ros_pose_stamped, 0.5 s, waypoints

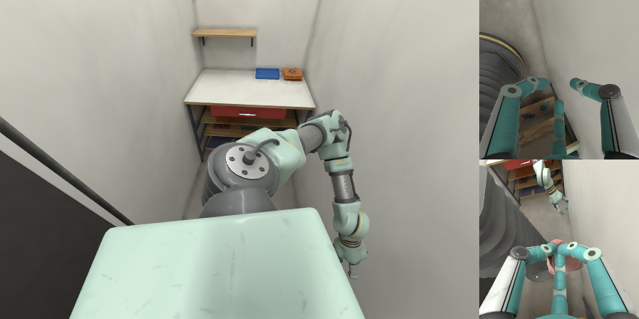R 334 -237 1161, 14 76 -64, 67 -55 -50, 0, tips 0 -11 144, 6 3 142, -4 4 142. L 434 155 805, 27 -32 -91, 96 21 21, 40, tips 0 28 147, 24 -14 146, -24 -14 146. Base. Head 84 48. Camera 33 77 1502, 7 66 -74, 99 -11 0
right_pose: {position: {x: 0.3337, y: -0.2369, z: 1.1605}, orientation: {x: -0.854, y: -0.300, z: -0.210, w: 0.369}}
right_gripper: {position: 0.0000}
right_thumb: {thumb_x: 0.0000, thumb_y: -0.0114, thumb_z: 0.1441}
right_index: {index_x: 0.0058, index_y: 0.0026, index_z: 0.1424}
right_middle: {middle_x: -0.0040, middle_y: 0.0042, middle_z: 0.1416}
left_pose: {position: {x: 0.4343, y: 0.1546, z: 0.8051}, orientation: {x: 0.628, y: 0.747, z: -0.038, w: 0.212}}
left_gripper: {position: 0.0401}
left_thumb: {thumb_x: 0.0000, thumb_y: 0.0282, thumb_z: 0.1466}
left_index: {index_x: 0.0244, index_y: -0.0138, index_z: 0.1464}
left_middle: {middle_x: -0.0243, middle_y: -0.0139, middle_z: 0.1461}
base: {forward: 0.0000, left: 0.0000, turn_left: 0.000}
head: {pan: 1.465, tilt: 0.839}

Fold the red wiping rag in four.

right_pose: {position: {x: 0.3336, y: -0.2369, z: 1.1604}, orientation: {x: -0.854, y: -0.300, z: -0.210, w: 0.368}}
right_gripper: {position: 0.0181}
right_thumb: {thumb_x: 0.0000, thumb_y: 0.0106, thumb_z: 0.1301}
right_index: {index_x: -0.0179, index_y: -0.0101, index_z: 0.1230}
right_middle: {middle_x: 0.0176, middle_y: -0.0107, middle_z: 0.1222}
left_pose: {position: {x: 0.4343, y: 0.1546, z: 0.8051}, orientation: {x: 0.628, y: 0.747, z: -0.037, w: 0.213}}
left_index: {index_x: 0.0244, index_y: -0.0145, index_z: 0.1463}
left_middle: {middle_x: -0.0245, middle_y: -0.0138, middle_z: 0.1461}
base: {forward: 0.0001, left: 0.0001, turn_left: 0.000}
head: {pan: 1.464, tilt: 0.840}
